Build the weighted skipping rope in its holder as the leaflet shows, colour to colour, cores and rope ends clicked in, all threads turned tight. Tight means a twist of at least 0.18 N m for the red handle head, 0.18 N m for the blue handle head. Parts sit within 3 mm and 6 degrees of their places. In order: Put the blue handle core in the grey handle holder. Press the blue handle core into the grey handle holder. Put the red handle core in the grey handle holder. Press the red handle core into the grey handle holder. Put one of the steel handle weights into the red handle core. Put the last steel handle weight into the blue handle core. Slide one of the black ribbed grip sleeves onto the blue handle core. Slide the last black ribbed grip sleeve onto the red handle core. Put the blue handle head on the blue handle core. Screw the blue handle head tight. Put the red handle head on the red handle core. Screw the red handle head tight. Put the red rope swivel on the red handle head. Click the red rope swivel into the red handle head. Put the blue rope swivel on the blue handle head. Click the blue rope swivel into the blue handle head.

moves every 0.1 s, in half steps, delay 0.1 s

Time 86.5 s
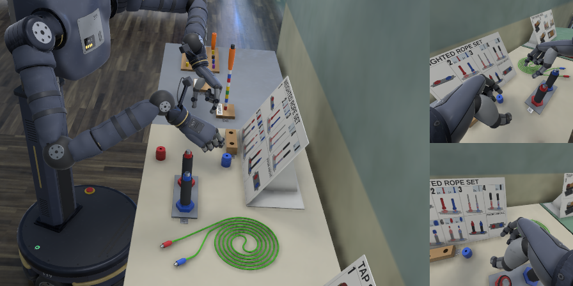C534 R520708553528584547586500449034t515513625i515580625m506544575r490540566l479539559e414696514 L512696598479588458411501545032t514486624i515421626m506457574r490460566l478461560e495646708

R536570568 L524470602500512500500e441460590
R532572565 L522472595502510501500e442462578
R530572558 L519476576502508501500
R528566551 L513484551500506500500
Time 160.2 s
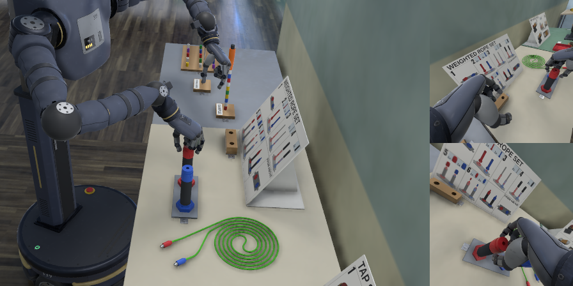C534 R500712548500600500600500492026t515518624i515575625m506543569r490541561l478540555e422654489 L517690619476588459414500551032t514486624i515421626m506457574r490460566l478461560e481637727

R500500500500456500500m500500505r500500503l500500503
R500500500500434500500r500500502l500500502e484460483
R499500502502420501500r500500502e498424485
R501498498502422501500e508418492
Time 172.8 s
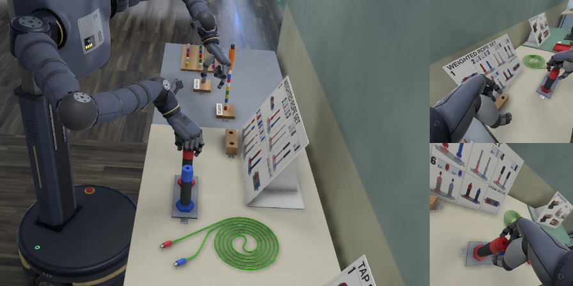C534 R500713548500600500590500456027t515518624i515576625m507544573r490540562l479539558e431649494 L517690619476588459414500551032t514486624i515421626m506457574r490460566l478461560e481638727

Rr500500502
Rr500500502l500500501
Rt501501500i500499500
R500486500t501505500i500495500
R500464500t500505500
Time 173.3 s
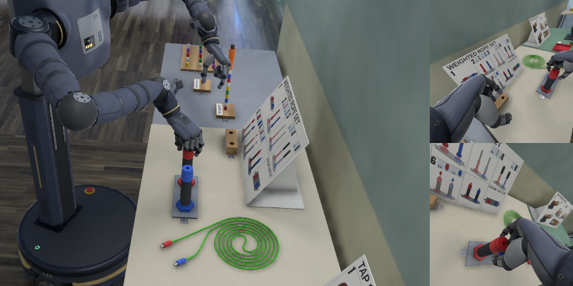C534 R500713548500600500590500456026t515518624i515575625m507544574r490540565l478539560e431649494 L517690619476588459414500551032t514486624i515421626m506457574r490460566l478461560e481638727

R497442489500504500500t500501500i500499500
R494426469499508502500t500505499i500494499l501500499
R490434444499512502500t500501500i500499500l501500500e467458475
R484456419500514500500t500505499i500494499l500500499e447468467
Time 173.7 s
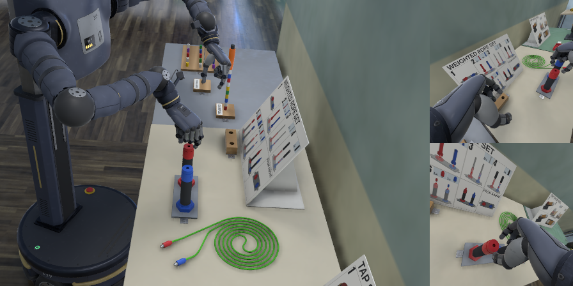C534 R499699542500600500588500452017t515524624i515569625m507544574r490540566l479539559e427642490 L517690619476588459414500551032t514486624i515421626m506457574r490460566l478461560e481638727

R482488406500516500500t500498500i500501500l500500501e438484467
R483514402500518500500t500499500
R483534402500518500500t500498501
R484544407500518500500
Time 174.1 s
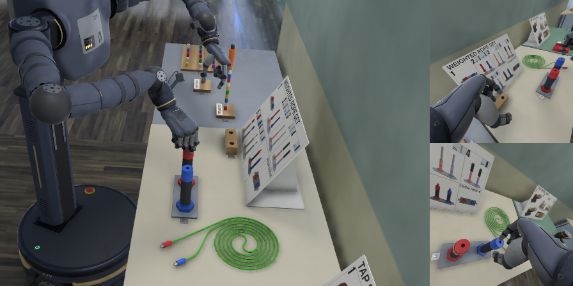C534 R496699524500600500582500442018t515523624i515569625m507544574r490540566l479539560e414641484 L517690619476588459414500551032t514486624i515421626m506457574r490460566l478461560e481638727

R485552411500518500500
R484558415500518500500e461512490
R484564419500520500500
R487568424500520500500
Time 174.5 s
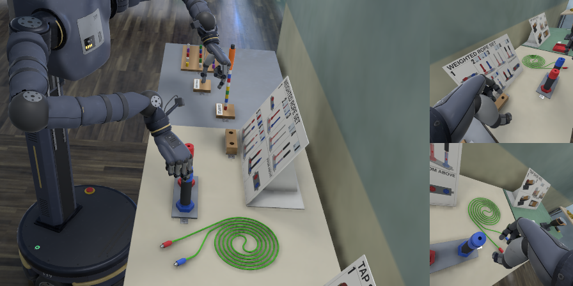C534 R493710505500600500573500432019t515523624i515570625m507544574r490540566l479539560e406644481 L517690619476588459414500551032t514486624i515421626m506457574r490460566l478461560e481638727

R486574428500518500500
R487578432498516499500
R489580439498516499500
R491580448499516498500e506528508
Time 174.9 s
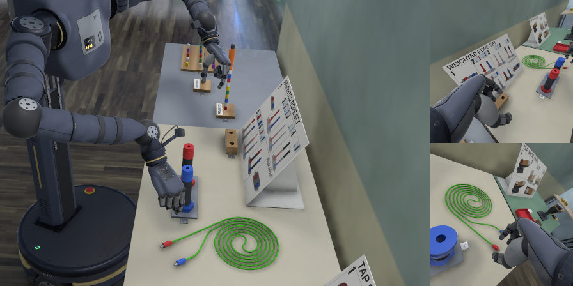C534 R490729489499600500563501422019t515523624i515570625m507544574r490540566l479539560e403650482 L517690619476588459414501551032t514486624i515421626m506457574r490460566l478461560e481638727

R494566461501512498500e511520507
R495546474500508500500
R496526484
R498514493498502499500
